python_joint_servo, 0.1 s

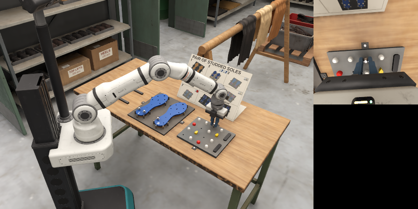R joints -3 59 65 0 55 -39, 751 30 26, 1 0 -100, 66 -75 1, 15. Torso joints 552. Base. Camera 228 -1059 1022, 14 79 -59, 99 -17 0
arm.servo_j([-0.044, 1.023, 1.142, -0.003, 0.965, -0.681])
arm.gripper.move(0.015)
torso.move(0.552)
base.move(0.000, 0.000, 0.000)

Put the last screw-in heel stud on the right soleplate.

arm.servo_j([-0.045, 0.962, 1.183, 0.000, 0.985, -0.949])
arm.gripper.move(0.000)
